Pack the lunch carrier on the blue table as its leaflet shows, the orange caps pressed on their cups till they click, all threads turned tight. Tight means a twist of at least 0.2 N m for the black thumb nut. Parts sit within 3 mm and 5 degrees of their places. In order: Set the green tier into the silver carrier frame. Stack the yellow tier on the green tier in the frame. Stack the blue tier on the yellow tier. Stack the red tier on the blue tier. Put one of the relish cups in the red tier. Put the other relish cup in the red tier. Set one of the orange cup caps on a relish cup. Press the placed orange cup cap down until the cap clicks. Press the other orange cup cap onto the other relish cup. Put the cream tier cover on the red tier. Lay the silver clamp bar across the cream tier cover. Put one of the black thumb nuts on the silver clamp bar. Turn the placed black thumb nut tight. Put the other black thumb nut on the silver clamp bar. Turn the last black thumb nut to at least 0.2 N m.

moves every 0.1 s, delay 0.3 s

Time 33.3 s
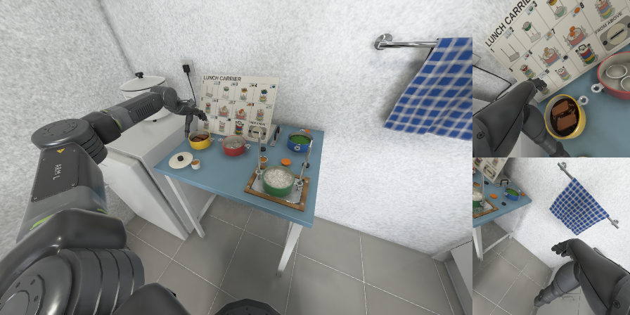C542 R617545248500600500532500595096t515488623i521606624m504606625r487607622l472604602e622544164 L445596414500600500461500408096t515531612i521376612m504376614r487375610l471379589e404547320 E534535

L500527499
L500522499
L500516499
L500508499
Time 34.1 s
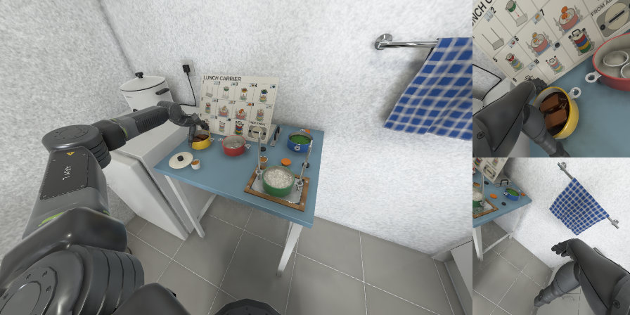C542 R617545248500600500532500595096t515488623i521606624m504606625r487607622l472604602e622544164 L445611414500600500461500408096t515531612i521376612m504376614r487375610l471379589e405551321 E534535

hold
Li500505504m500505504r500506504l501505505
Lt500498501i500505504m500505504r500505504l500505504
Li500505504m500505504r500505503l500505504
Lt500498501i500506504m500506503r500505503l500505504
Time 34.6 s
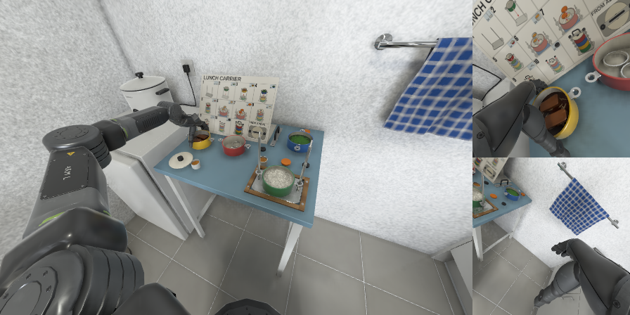C542 R617545248500600500532500595096t515488623i521606624m504606625r487607622l472604602e622544164 L445611414500600500461500408096t515527615i521381616m504381617r487380614l472384593e405551321 E534535

Lt500496502i500502501m500501500r500506503l500505504
Lt500496503l500505504
Lt500495502r500504503l500504503
Lt500496502r500504502l500506504
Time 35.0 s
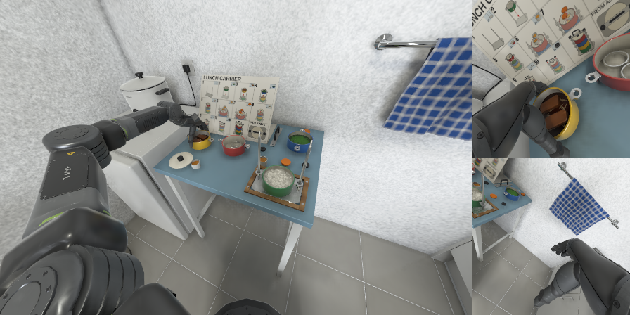C542 R617545248500600500532500595096t515488623i521606624m504606625r487607622l472604602e622544164 L445610414501600500461500408096t515525616i521384619m504385621r487385617l472389597e405551321 E534535

Lt500496502r500504502
Lt500496502r500501500
Lt500496503l501504502
Lt500496502
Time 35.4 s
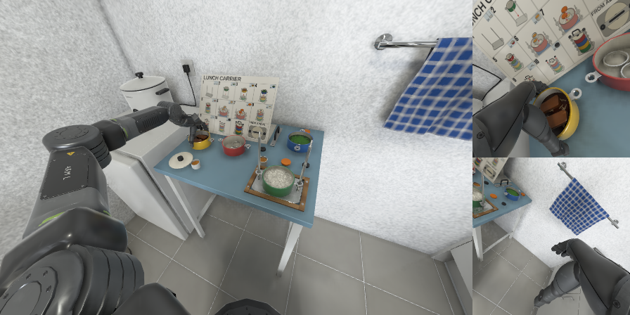C542 R617545248500600500532500595096t515488623i521606624m504606625r487607622l472604602e622544164 L445611414500600500461500408096t515518619i521385619m504385620r487391620l472396603e405551321 E534535

Lt500496502l500503502
Lt500494502r501500500l500502501
Lt500492502i500506502m500502500l500493496
Lt501479504i500512504m500506501r500502501
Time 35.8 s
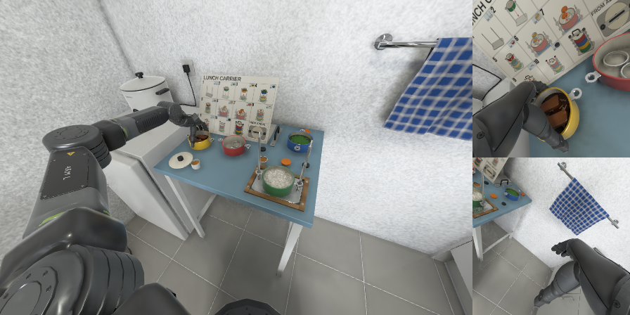C542 R617545248500600500532500595096t515488623i521606624m504606625r487607622l472604602e622544164 L445611414500600500461500408096t515515622i521385619m504385620r487390620l472401605e405551321 E534535

Lt501466504i500518506m500509502r500505501
Lt501465503i499518505m500509502r500507502
hold
Lt500467503i499518505
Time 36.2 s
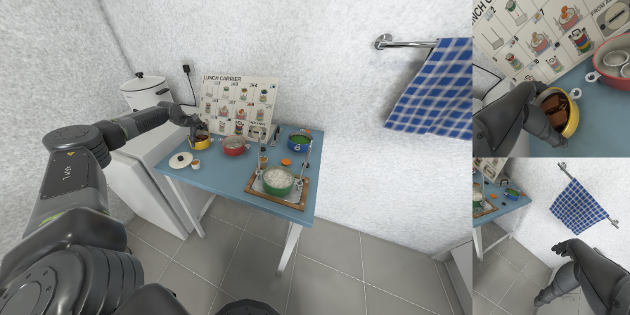C542 R617545248500600500532500595096t515488623i521606624m504606625r487607622l472604602e622544164 L445611414500600500461500408096t515509624i521387620m504387620r487390620l472396602e405551321 E534535

hold
Lt499467503
L500499499
L500497499
L500486499
L501472499
L503453498501500500500
L506443494t498467503m501509502r501507502e497484497
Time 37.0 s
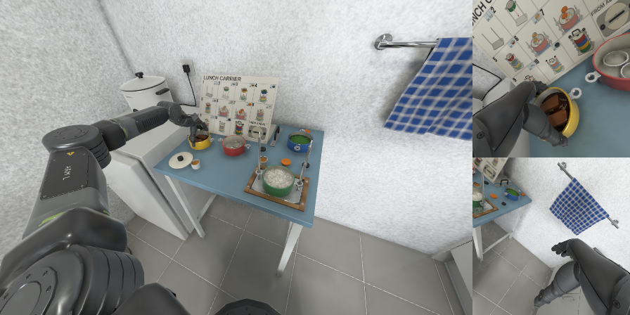C542 R617545248500600500532500595096t515488623i521606624m504606625r487607622l472604602e622544164 L445610414500600499461500408096t516508624i521388620m504387621r487391620l472395602e405550321 E534535

L512440488e497484496
L520444481e498485495
L528452474e497489496
L535458468500501500500e498490497
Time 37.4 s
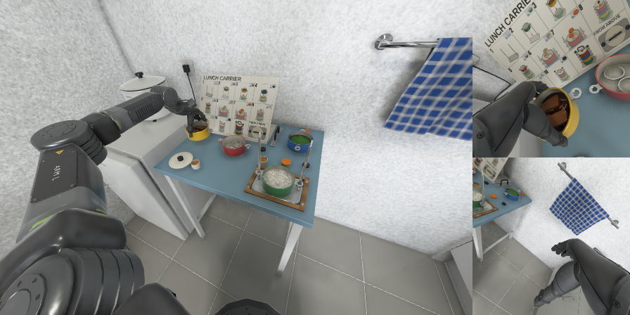C542 R617545248500600500532500595096t515488623i521606624m504606625r487607622l472604602e622544164 L446594413500600500461500408096t515508624i521388620m504387621r487391620l472395602e404547320 E534535

L539466464e499490497
L542472462500501500500
L543476461
L544476461500501500500
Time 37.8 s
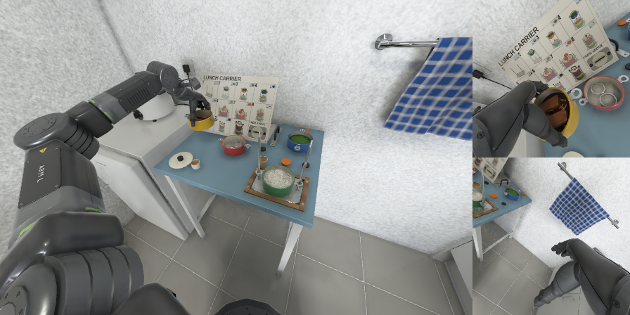C542 R617545248500600500532500595096t515488623i521606624m504606625r487607622l472604602e622544164 L457576403500600500461500408096t514508624i521388620m504387621r487391620l472395602e402542318 E534535

L543476461
L543476460499502500500e513483505
L542476461e515480505
L543476460e519478506
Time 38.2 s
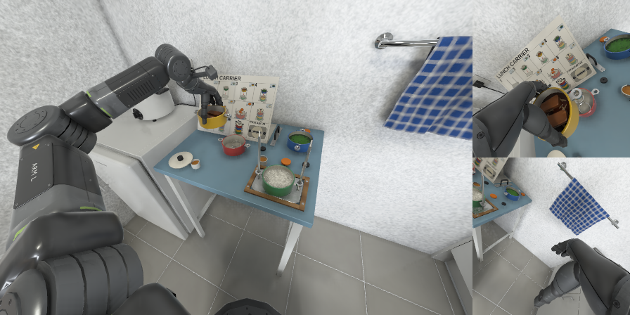C542 R617545248500600500532500595096t515488623i521606624m504606625r487607622l472604602e622544164 L472568390500600500460500408096t514508624i521388620m504387621r487391620l472395602e403539318 E534535

L543477461500501500500e521478506
L542477461e524477506
L542476461500501500500e527475505
L542476461t500468503i498517505e530474504
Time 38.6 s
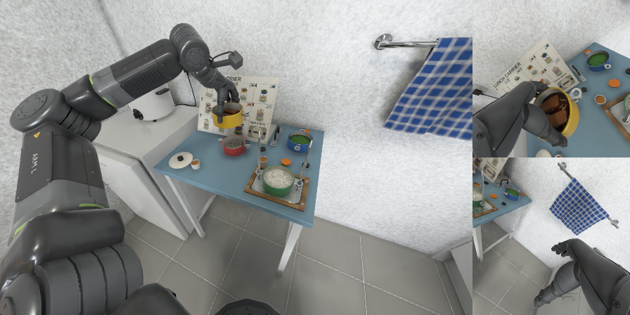C542 R617545248500600500532500595096t515488623i521606624m504606625r487607622l472604602e622544164 L489560375500600500459500409096t514508624i521388620m504387621r487391620l472395602e409532321 E534535

L542477461500501500500e532474503
L542477461e535473501
L543480460500501500500e537473499
L541487462500501500500e537477498
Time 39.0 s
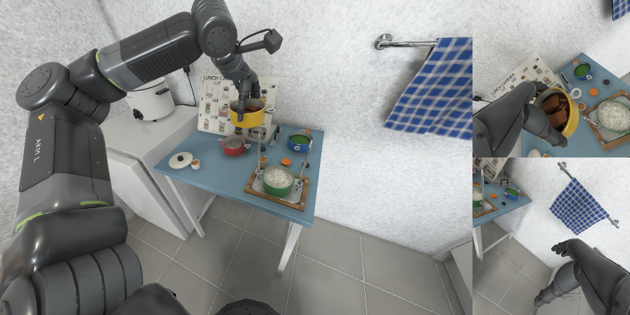C542 R617545248500600500532500595096t515488623i521606624m504606625r487607622l472604602e621544164 L507550359500600500458500409096t514508624i521388620m504387621r487391620l472395602e419522323 E534535

L535506468500501499500e529488501
L525527476e521499504
L512536487e510508507
L503531495e503509506
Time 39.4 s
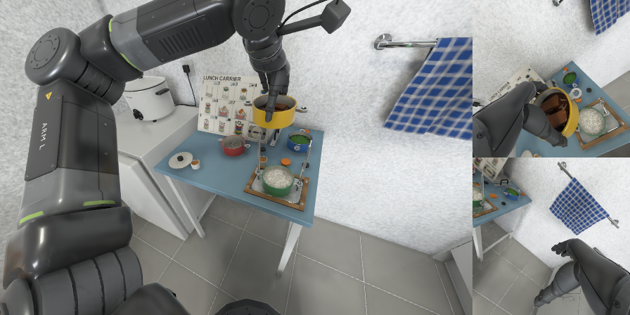C542 R617545248500600500532500595096t515488623i521606624m504606625r487607622l472604602e621544164 L524544344500600500457500410096t515508624i521388620m504387621r487391620l472395602e433512323 E534535

L499517499
L498506499500501500500r502508502
hold
hold
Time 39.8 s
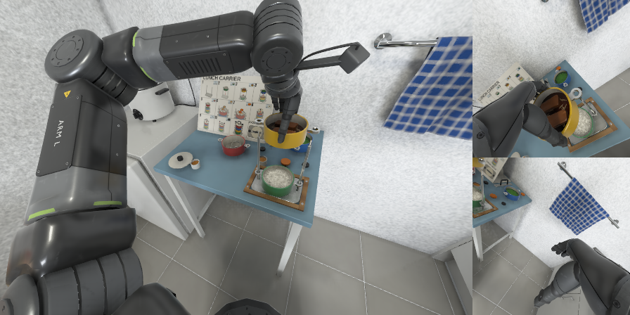C542 R617545248500600500532500595096t515488623i521606624m504606625r487607622l472604602e621544164 L529556339500600500457500410096t515508624i521388620m504387621r487391620l472395602e438513325 E534535

hold
hold
hold
hold
L497498500
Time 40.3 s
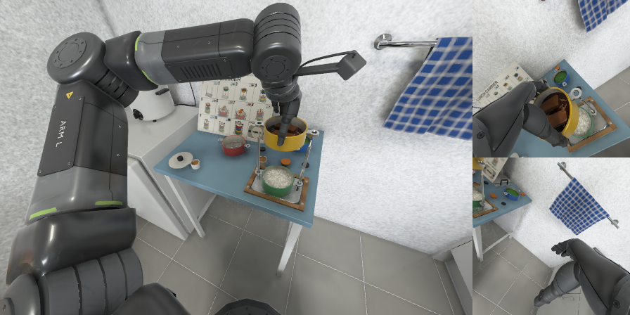C542 R617545248500600500532500595096t515488623i521606624m504606625r487607622l472604602e621544164 L529558339500600500456500410096t515508624i521388620m504387621r488391620l472395602e438514325 E534535

hold
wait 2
L500503500500499500500
L500509501
L500514501500499500500
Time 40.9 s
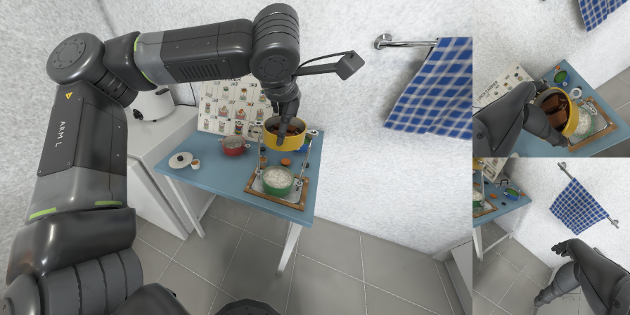C542 R617545248500600500532500595096t515488623i521606624m504606625r487607622l472604602e621544164 L528558339500600500456500410096t515508624i521388620m504387621r488391620l472395602e438514325 E534535

L499516500
L499518500
L499519499
L499523499e501507504
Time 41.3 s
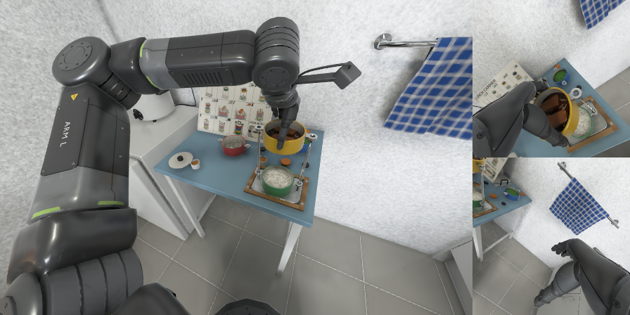C542 R617545248500600500532500595096t515488623i521606624m504606625r487607622l472604602e621544164 L529562340500600500457500410096t515508624i521388620m504387621r488391620l472395602e439516326 E534535

L498529499e502508504
L498536500e502512506
L498541500e503517508
L499542500e505517508
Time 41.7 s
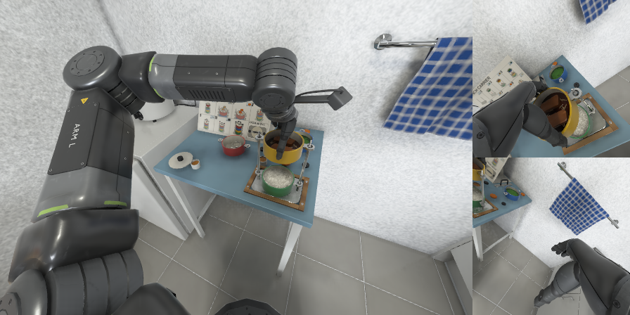C542 R617545248500600500532500595096t515488623i521606624m504606625r487607622l472604602e621544164 L529571340500600500457500410096t515508624i521388620m504387621r488391620l472395602e439519328 E534535

L499539499
L499531499
L499522499t500469503m501509502r501509503
L499516500
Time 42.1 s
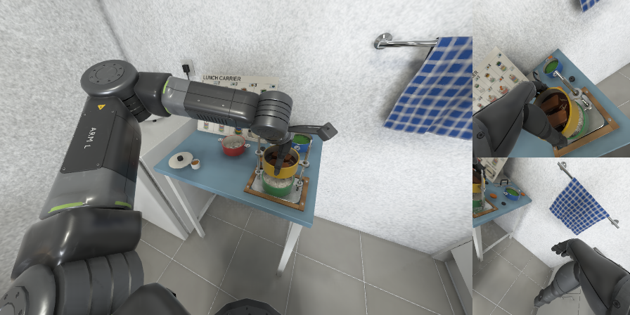C542 R617545248500600500532500595096t515488623i521606624m504606625r487607622l472604602e621544164 L529587340500600500457500410096t515508624i521388620m504387621r488391620l472395602e440524330 E534535

L499512499
L499506499t499469503r501507502
hold
hold
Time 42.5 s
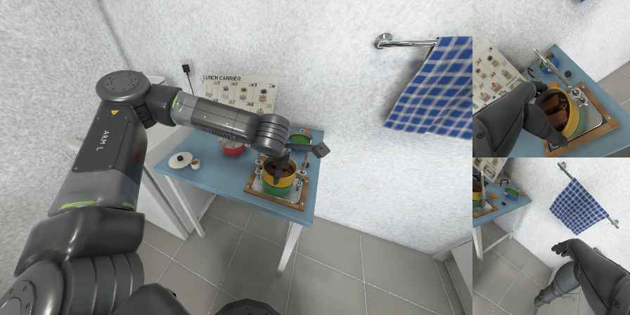C542 R617545248500600500532500595096t515488623i521606624m504606625r487607622l472604602e621544164 L529597340500600500457500410096t515509624i521388620m504387621r487391621l472395602e442529332 E534535

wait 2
L498500500t499485503i499508503m501505501r500504501
Lt500499500i500500501m500500501r500500501
Lt500501499i500499499m500499499r500499499l500499499
Lt500501499i500499499m500498499r500499499l500498499
Lt500501499i500499498m500498498r500498498l500497498
Lt500502499i500498498m500497498r500497498l500495497
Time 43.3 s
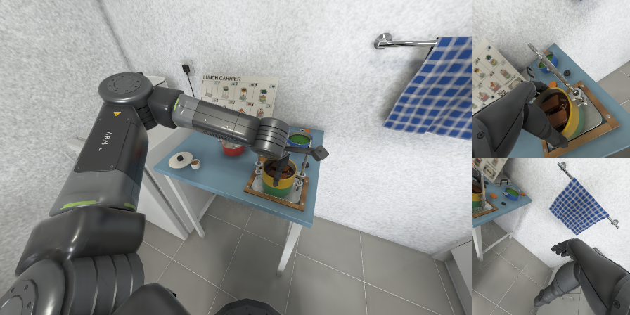C542 R617545248500600500532500595096t515488623i521606624m504606625r487607622l472604602e621544164 L529598340500600500457500410096t515510624i521386620m504387621r487390621l472395602e442530333 E534535

Lt500509496i500492494m500492494r500490493l500490492
Lt500514493i500493495m500494495r500490493
Lt505513493i500496498m500497498
Lt501508495i500500501l499496496
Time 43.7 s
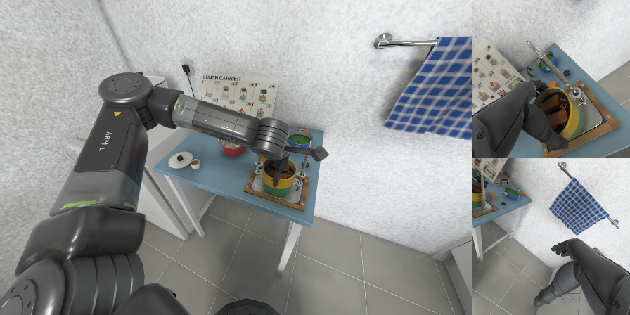C542 R617545248500600500532500595096t515488623i521606624m504606625r487607622l472604602e621544164 L529598340500600500457500410096t515511622i521385618m504384619r487388619l472393600e442530333 E534535

Lt498503497
hold
Lt498501499
hold
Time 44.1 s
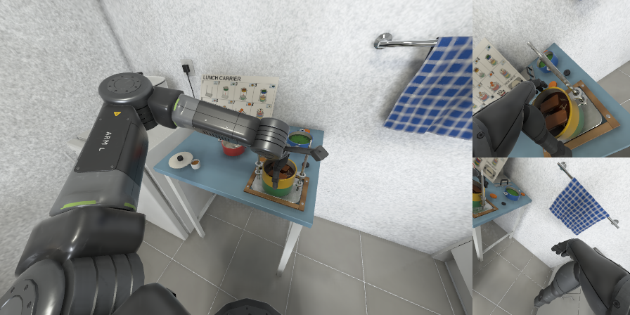C542 R617545248500600500532500595096t515488623i521606624m504606625r487607622l472604602e621544164 L529598340500600500457500410096t518526615i521378614m504379615r487378612l472384593e442530333 E534535

Ll500500501
L499497499
L499487499
L500474500e497486495
L501459501500501500500e495479492
L502452501500503500500
